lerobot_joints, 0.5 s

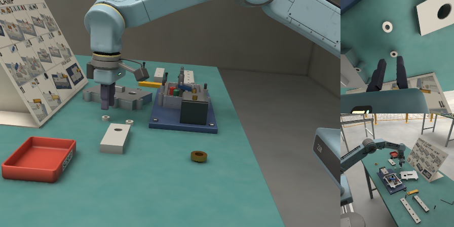R joints -1 59 5 56 -27 77 -5, 734 42 44, -1 0 -100, 18 98 0, 25. Torso joints 507. Base. Camera 572 902 317, 1 -95 -31, -100 -4 8
{"j1.pos": -1.2, "j2.pos": 58.6, "j3.pos": 5.5, "j4.pos": 56.4, "j5.pos": -26.8, "j6.pos": 77.4, "j7.pos": -5.3, "grip.pos": 35, "t1.pos": 506.5, "forward.pos": 0.0, "left.pos": 0.0, "turn_left.pos": 0.0}

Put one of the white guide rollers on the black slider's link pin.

{"j1.pos": -1.4, "j2.pos": 59.9, "j3.pos": 5.5, "j4.pos": 55.6, "j5.pos": -26.5, "j6.pos": 76.6, "j7.pos": -5.0, "grip.pos": 35, "t1.pos": 506.5, "forward.pos": 0.0, "left.pos": 0.2, "turn_left.pos": 0.0}
